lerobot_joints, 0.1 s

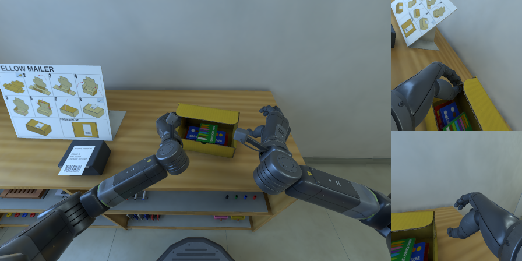R joints 39 47 -60 139 -22 -98 107, 457 -197 190, 74 11 -66, 57 -61 54, 60, tips 15 9 125, 23 84 126, 7 84 126, -10 40 66, -22 39 59. L joints 35 21 -59 112 -28 -85 152, 538 66 133, 84 -44 -31, -43 -90 10, 0, tips 15 -41 124, 23 -52 124, 7 -53 125, -10 -43 56, -22 -42 51. Torso joints 303. Base. Head 0 47. Camera 86 -1 572, 66 0 -75, 0 -100 0
{"right_j1.pos": 38.8, "right_j2.pos": 46.7, "right_j3.pos": -59.9, "right_j4.pos": 139.1, "right_j5.pos": -22.5, "right_j6.pos": -97.5, "right_j7.pos": 106.9, "right_grip.pos": 62, "right_thumb_x.pos": 14.8, "right_thumb_y.pos": 9.4, "right_thumb_z.pos": 124.6, "right_index_x.pos": 23.4, "right_index_y.pos": 84.2, "right_index_z.pos": 125.5, "right_middle_x.pos": 6.6, "right_middle_y.pos": 84.3, "right_middle_z.pos": 125.6, "right_ring_x.pos": -9.8, "right_ring_y.pos": 40.5, "right_ring_z.pos": 65.8, "right_little_x.pos": -21.5, "right_little_y.pos": 39.5, "right_little_z.pos": 59.1, "left_j1.pos": 35.1, "left_j2.pos": 20.8, "left_j3.pos": -58.8, "left_j4.pos": 111.9, "left_j5.pos": -28.4, "left_j6.pos": -85.3, "left_j7.pos": 152.4, "left_grip.pos": 0, "left_thumb_x.pos": 15.1, "left_thumb_y.pos": -40.7, "left_thumb_z.pos": 123.7, "left_index_x.pos": 23.5, "left_index_y.pos": -52.0, "left_index_z.pos": 124.3, "left_middle_x.pos": 6.8, "left_middle_y.pos": -53.4, "left_middle_z.pos": 124.7, "left_ring_x.pos": -9.9, "left_ring_y.pos": -43.2, "left_ring_z.pos": 56.0, "left_little_x.pos": -22.0, "left_little_y.pos": -42.1, "left_little_z.pos": 50.9, "t1.pos": 303.3, "forward.pos": 0.0, "left.pos": 0.0, "turn_left.pos": 0.0, "pan.pos": 0.0, "tilt.pos": 47.0}

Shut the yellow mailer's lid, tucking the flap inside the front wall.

{"right_j1.pos": 42.5, "right_j2.pos": 46.9, "right_j3.pos": -61.8, "right_j4.pos": 139.8, "right_j5.pos": -20.5, "right_j6.pos": -97.9, "right_j7.pos": 97.2, "right_grip.pos": 63, "right_thumb_x.pos": 14.8, "right_thumb_y.pos": 9.5, "right_thumb_z.pos": 124.6, "right_index_x.pos": 23.6, "right_index_y.pos": 85.0, "right_index_z.pos": 124.8, "right_middle_x.pos": 5.8, "right_middle_y.pos": 84.7, "right_middle_z.pos": 125.6, "right_ring_x.pos": -9.8, "right_ring_y.pos": 40.5, "right_ring_z.pos": 66.0, "right_little_x.pos": -21.3, "right_little_y.pos": 39.4, "right_little_z.pos": 58.4, "left_j1.pos": 35.1, "left_j2.pos": 21.0, "left_j3.pos": -58.7, "left_j4.pos": 112.0, "left_j5.pos": -28.0, "left_j6.pos": -84.9, "left_j7.pos": 152.4, "left_grip.pos": 0, "left_thumb_x.pos": 20.2, "left_thumb_y.pos": -80.1, "left_thumb_z.pos": 99.5, "left_index_x.pos": 19.1, "left_index_y.pos": -34.9, "left_index_z.pos": 115.4, "left_middle_x.pos": 3.9, "left_middle_y.pos": -32.1, "left_middle_z.pos": 111.7, "left_ring_x.pos": -10.0, "left_ring_y.pos": -43.4, "left_ring_z.pos": 56.0, "left_little_x.pos": -21.6, "left_little_y.pos": -42.1, "left_little_z.pos": 50.8, "t1.pos": 303.2, "forward.pos": 0.0, "left.pos": 0.0, "turn_left.pos": 0.0, "pan.pos": 0.0, "tilt.pos": 46.9}
